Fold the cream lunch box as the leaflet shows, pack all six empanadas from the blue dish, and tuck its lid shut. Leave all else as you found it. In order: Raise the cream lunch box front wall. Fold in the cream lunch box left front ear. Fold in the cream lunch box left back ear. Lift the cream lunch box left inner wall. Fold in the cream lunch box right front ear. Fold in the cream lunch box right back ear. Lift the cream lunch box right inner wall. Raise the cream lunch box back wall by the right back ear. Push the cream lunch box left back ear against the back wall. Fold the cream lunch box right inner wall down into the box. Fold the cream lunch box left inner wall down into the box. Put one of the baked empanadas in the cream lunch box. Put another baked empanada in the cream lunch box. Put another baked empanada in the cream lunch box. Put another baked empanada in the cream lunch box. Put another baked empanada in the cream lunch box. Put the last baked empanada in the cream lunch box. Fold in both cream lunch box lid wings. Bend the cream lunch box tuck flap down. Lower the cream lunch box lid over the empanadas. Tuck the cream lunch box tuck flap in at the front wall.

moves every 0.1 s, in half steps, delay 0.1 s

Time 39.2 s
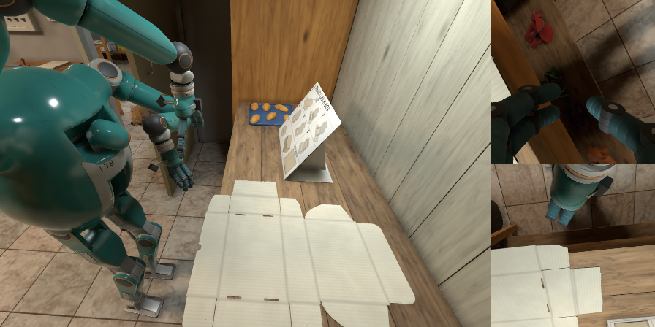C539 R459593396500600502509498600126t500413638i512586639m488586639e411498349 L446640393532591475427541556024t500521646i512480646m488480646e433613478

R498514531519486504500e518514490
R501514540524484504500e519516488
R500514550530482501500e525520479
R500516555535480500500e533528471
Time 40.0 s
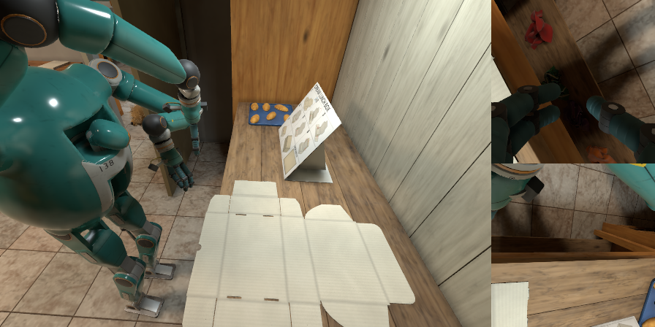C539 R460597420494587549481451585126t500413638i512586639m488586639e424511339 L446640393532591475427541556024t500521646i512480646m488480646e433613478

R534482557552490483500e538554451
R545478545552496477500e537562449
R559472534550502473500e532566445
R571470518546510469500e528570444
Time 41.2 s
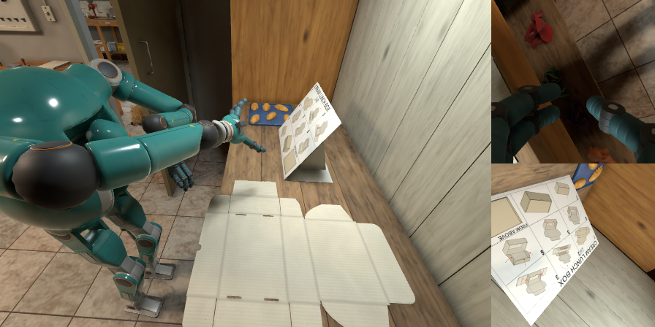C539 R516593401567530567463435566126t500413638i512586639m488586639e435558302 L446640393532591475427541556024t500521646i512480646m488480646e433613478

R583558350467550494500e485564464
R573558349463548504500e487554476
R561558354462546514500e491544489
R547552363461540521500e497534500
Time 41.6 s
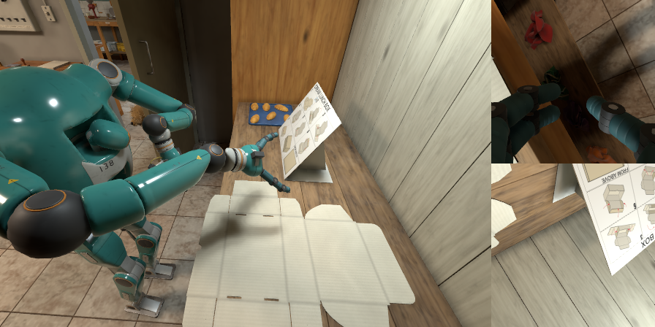C539 R531605371584543534489453588126t500413638i512586639m488586639e432570297 L446640393532591475427541556024t500521646i512480646m488480646e433613478

R530552375464536529500e502526510
R512548391469530536500e505518515
R496542411476522540500e508510521
R482542431483514544500e509508522
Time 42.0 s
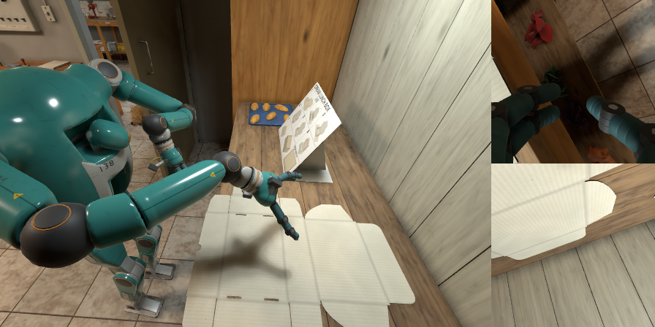C539 R536617343574567500520478595126t500413638i512586639m488586639e433574299 L446640393532591475427541556024t500521646i512480646m488480646e433613478

R472536448489508544500e509506522
R465534464493504543500e509506522
R464526477497500538500e509504520
R464522485500498535500e508504518
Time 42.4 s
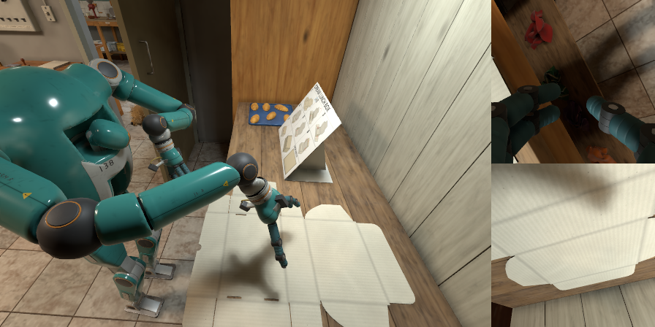C539 R527626332545589491530494595126t500413638i512586639m488586639e434575303 L446640393532591475427541556024t500521646i512480646m488480646e433613478

R467518491502496530500
R473512497502496524500
R479508499502496518500
R486506500503498511500
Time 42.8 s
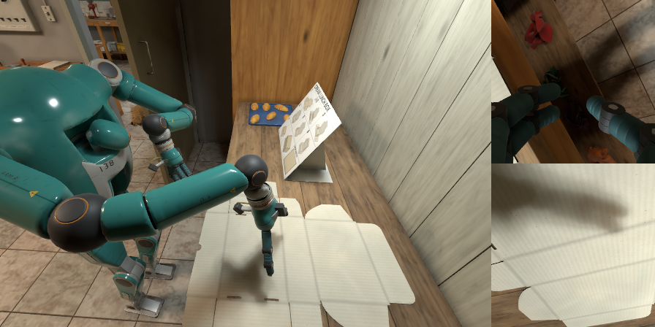C539 R521629331529595494528498596126t500413638i512586639m488586639e435575306 L446640393532591475427541556024t500521646i512480646m488480646e433613478

R492504500500498506500
hold
R500500500500500500500
hold
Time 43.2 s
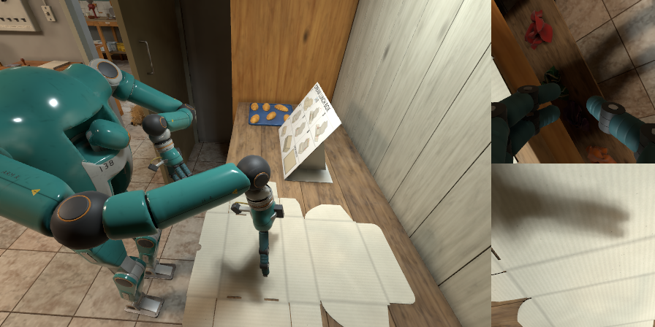C539 R519630331525597495527498596126t500413638i512586639m488586639e435576306 L446640393532591475427541556024t500521646i512480646m488480646e433613478

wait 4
R499500501
hold
hold
R497534497
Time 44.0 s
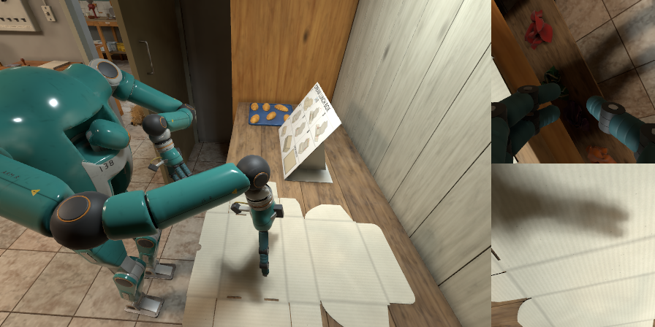C539 R519630331526597495527498596126t500413638i512586639m488586639e435576306 L446640393532591475427541556024t500521646i512480646m488480646e433613478

R494566497
R496570499
R500552500
R499540501
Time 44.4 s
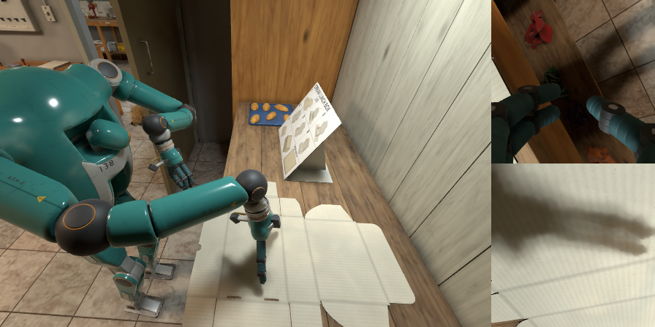C539 R519642331525597495527498596126t500413638i512586639m488586639e434583307 L446640393532591475427541556024t500521646i512480646m488480646e433613478

R499532501
R500522500
R499520499
hold
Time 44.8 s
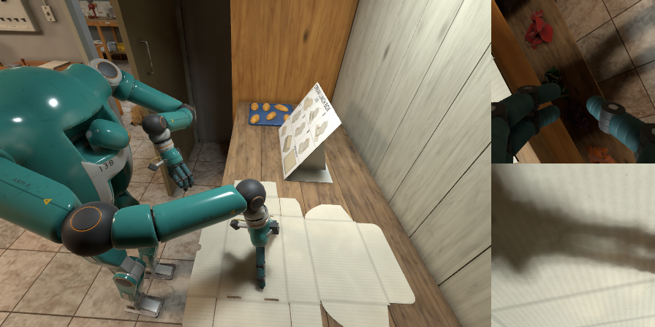C539 R519647331526596494527498596126t500412637i512587639m488586639e434584308 L446640393532591475427541556024t500521646i512480646m488480646e433612478

Rt500502501i500499500
hold
hold
R498520496501502501500t500503502
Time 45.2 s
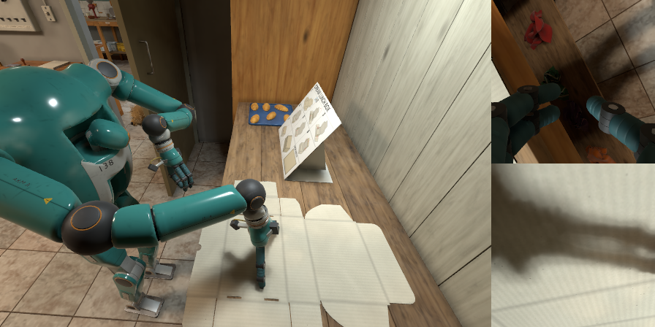C539 R519647331526596494527498596126t500411637i512587638m488586639e434584308 L446640393532591475427540556024t500521646i512480646m488480646e433613478

R496520499i500498501
R482520510503502508500t500504503
R465520522505504515500i500498502
R458518532503504517500t500506503i500496503
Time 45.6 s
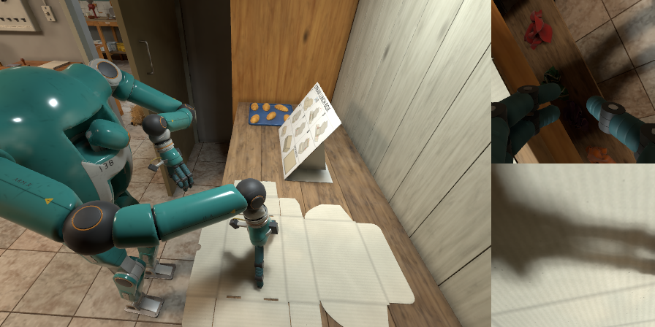C539 R516647333521598495528499596126t500410636i512588637m488586639e434584309 L446640393532591475427540556024t500521646i512480646m488480646e433613478

R457518534505504515500
R460518537506504517500t500507504i500494504
R461518535505504518500i500494504
R463516539505502518500t500505503i500495503m500498501
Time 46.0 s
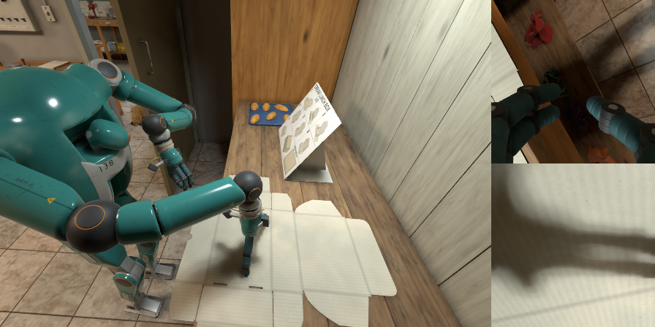C539 R508648340510599498531499595126t500410636i512589638m488587639e435585310 L446640393532591475427541556024t500521646i512480646m488480646e433613478

R463518542503502517500t500507504i500493503m500495502
R463518542503504514500t500508504
R463518542502504510500i500494503
R464516543t500511506i500492504m500493504
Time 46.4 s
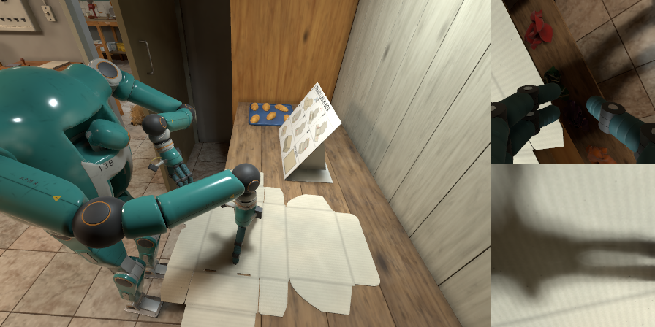C539 R500648350502600500533499594126t500410636i512587638m488586639e435586313 L446640393532591475427541556024t500521646i512480646m488480646e433613478

R467516546499502504500t500516508i500488506m500489506
R470516546499502504500t500522510i500483507m500484507
R470518546499502504500i500485507
R474522536t500516507i500490504m500489504
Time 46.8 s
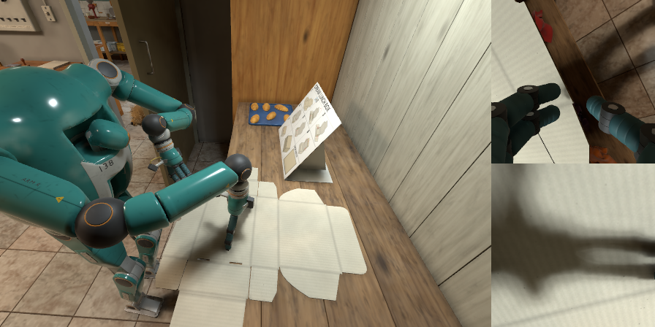C539 R495647359502600500536499593126t500417640i512579642m488578643e435588314 L446640393532591475427541556024t500521646i512480646m488480646e433613478

R478524526t500511506i500495503m500494503
R485526516t500509505i500497502m500497502
Rt500506503i500500501m500500501
Rt500503501i500502499m500502499
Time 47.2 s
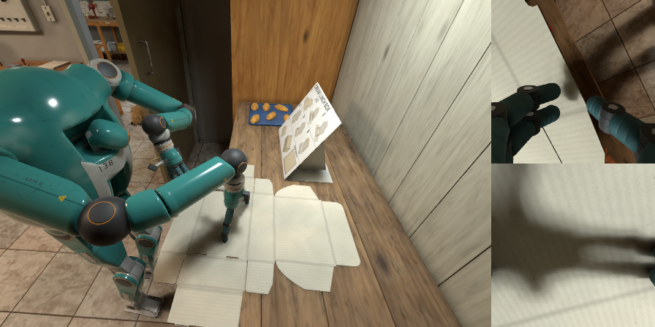C539 R494647361501600501535499593126t500417640i512579642m488579642e435588315 L446640393532591475427540556024t500521646i512480646m488480646e433613478

Rt500501501i500503499m500503499
Rt500499500i500504498m500504498 L501504499
R497526500i500504498m500504498 L501524487497500497500
R500524497m500504498 L502542477497498494500
R500524497t500500499i500503499 L505538480496498493500
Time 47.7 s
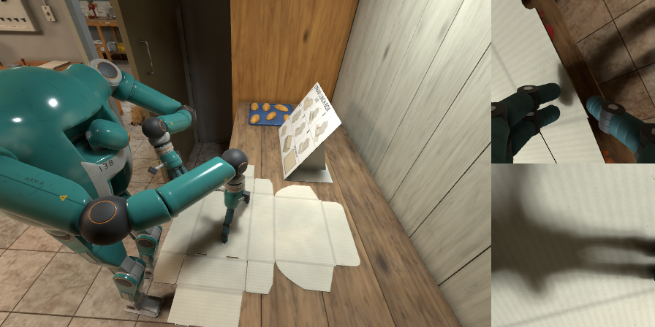C539 R494647361501600500535499594126t500415639i512582641m488582641e435588316 L446646390535590474428543554024t500521646i512480646m488480646e431615477

Ri500503499m500503499 L512524487496498493500
L527512492
Rt500503502i500500501m500500501 L537504496499498499500
Rt500507504i500496502m500496502 L531490499m500497501
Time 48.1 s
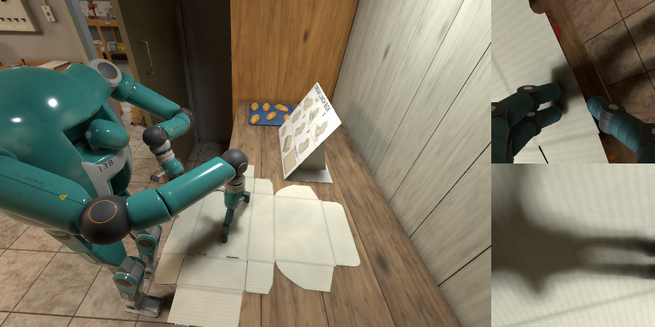C539 R494647361501600500535499593126t500414638i512584640m488584640e435588316 L450647388537589473429546552028t500526647i512480646m488482646e430616477

Rt500513507i500491504m500491504 L523474499499500499500t500496499m500496502
L521458498t500493498
Rt500510505i500493503m500494503 L524446498t500493498m500499500
Rt500507504i500496502m500496502 L538440497t500492498m500501500
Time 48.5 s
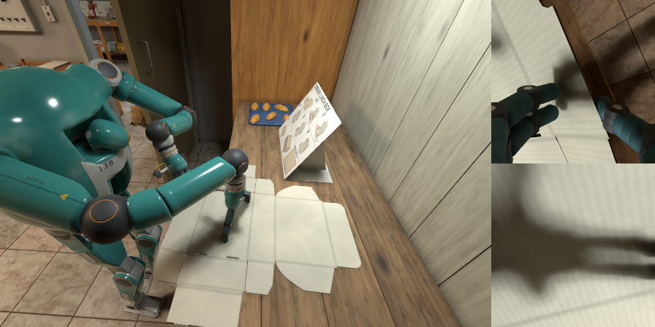C539 R495647361501600500536500593126t500415639i512583641m488583641e435588316 L453638388538588472429547552030t500527647i512480646m488479647e434613475

Rt500505502i500498501m500498501 L552440494t500490497
Rt500503502i500499501m500499501 L566452494t500490497e531458491
Rt500502501m500500501 L573468492t500490498e525462494
Ri500499501 L578484494
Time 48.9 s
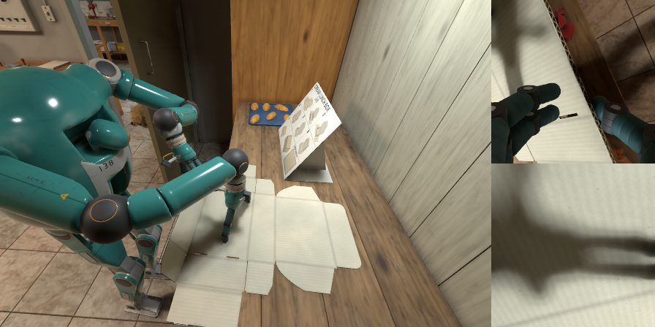C539 R495647361501600500536500593126t500415639i512584640m488584641e435588316 L464629386538588472429547553025t500522645i512480646m488480647e440605473

Rt500501501i500499500m500499500 L579500492501500501500t500492498
Ri500499500m500500499 L571518492
Rt500500501i500501500 L562528493501500501500
Rt500501501 L548534496501500501500
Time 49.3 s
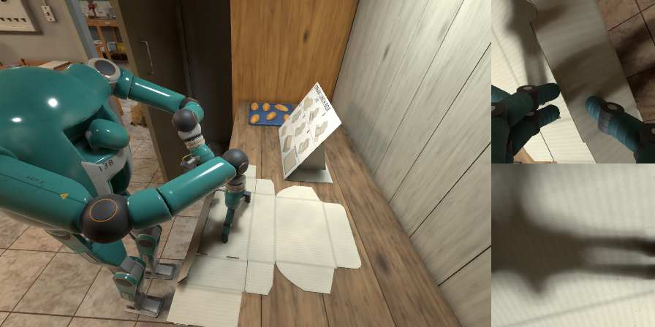C539 R495647361501600500536500593126t500413639i512585639m488584639e435588316 L479632385536589474428545553021t500518644i512480647m488480647e442603471

Rt500502501i500499501m500499501 L530528498501500501500t500495499
Ri500498501m500499501 L494496500503500503500t500498501
Rt500502501m500499501 L459462503503502503500
Rt500503502 L432448508503508506500t500501501
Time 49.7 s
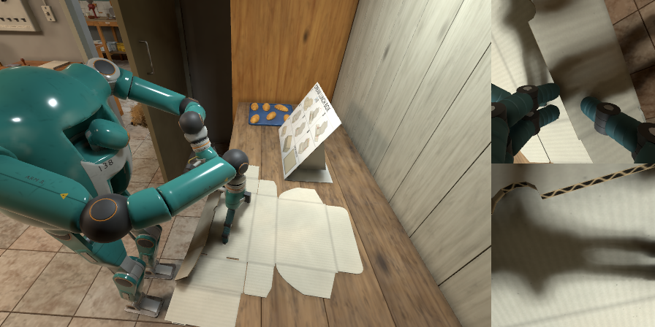C539 R495648361501600500536500593126t500413638i512586639m488585639e435588316 L476630385534591475427542554019t500516644i512480646m488480647e443601470

Rt500506503i500495502m500496502 L416450519503518506500t500504501
Rt500508504i500494503m500495503 L408458548503536503500t500505501
L412474579501554501500
Rt500511506i500492504m500493504 L435496592499564501500
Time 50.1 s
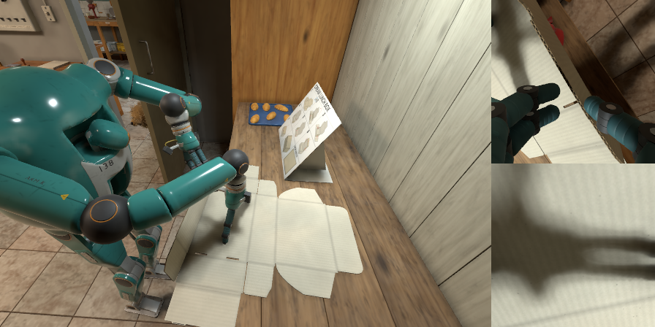C539 R495647361501600500535500593126t500413638i512586639m488585639e435588316 L457621395525592469443540572023t500520645i512480646m488480647e440599482

Rt500512506i500490505m500491504 L462518593497566500500
L480540588497568500500
Rt500510505i500492504m500493503 L490554578497566497500
Rt500509505i500494503m500494503 L500554558499552477500
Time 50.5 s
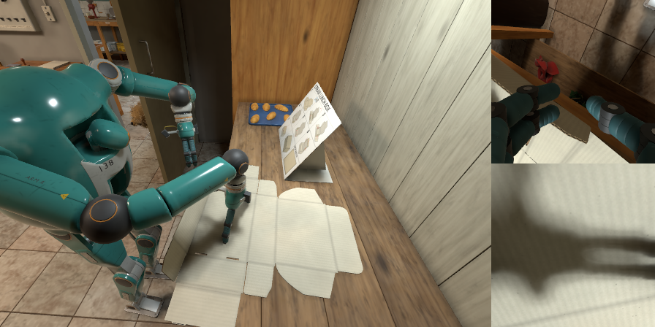C539 R495647361501600500535500594126t500413638i512585640m488584640e435588316 L451630416509590458490543590024t500521646i512480646m488480647e423597507

Rt500508504m500495503 L508552538503538456500
L518552522504532443500
Rt500507504i500495503m500496503 L523548513504528443500
Rm500496502 L516528507503516465500
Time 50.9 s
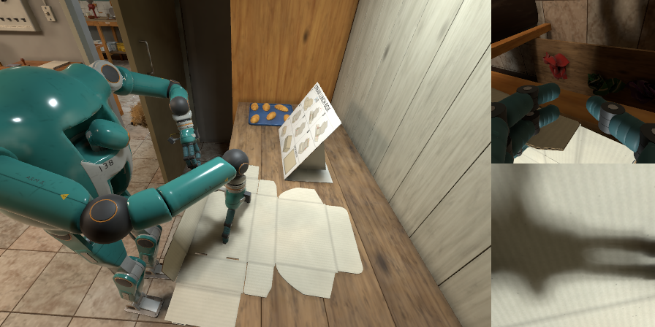C539 R495647361501600500535500594126t500413638i512585640m488585640e435588316 L455641420534583455527537589024t500521646i512480646m488480647e409599516

Ri500495502 L504510501501504487500
Rt500505503i500496502m500497502
Rt500504502i500498501m500498501
Rt500503502m500499501 L506500500
